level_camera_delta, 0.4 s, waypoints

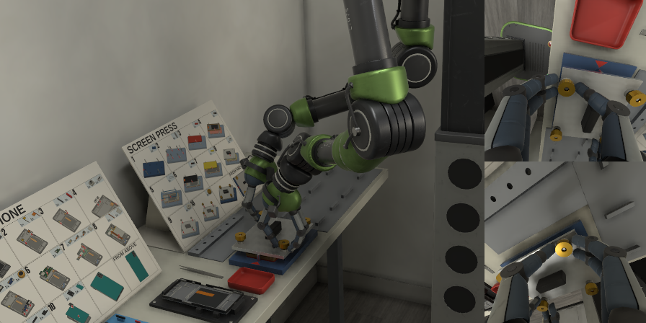R -2 736 1544, 1 100 1, 79 -1 61, 25, tips 0 -23 145, 12 18 146, -12 19 146. L 40 737 1379, 0 100 0, -92 1 40, 24, tips 0 23 145, 12 -19 146, -12 -18 146. Base. Camera 1599, -3 36 93, 100 8 0

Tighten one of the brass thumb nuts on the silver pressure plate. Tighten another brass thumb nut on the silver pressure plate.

R498500499499389500503t500500500i500504500m500503500 L499499502500389501502t500500500i500498500m500496500 B500500500
